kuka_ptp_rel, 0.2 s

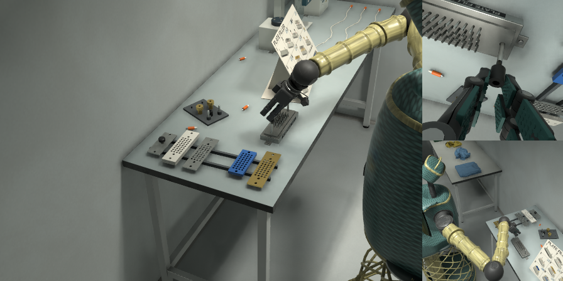R joints 102 76 70 137 -126 -68 69, 625 -325 119, 56 -1 -83, 1 100 0, 19. Torso joints 610. Base. Camera 13 1145 1140, 41 -70 -58, -88 -47 -5

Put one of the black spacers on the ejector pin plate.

PTP_REL {A1 -0.14, A2 0.08, A3 -0.15, A4 -0.03, A5 -0.25, A6 0.19, A7 0.03}
GRIP(9.9)
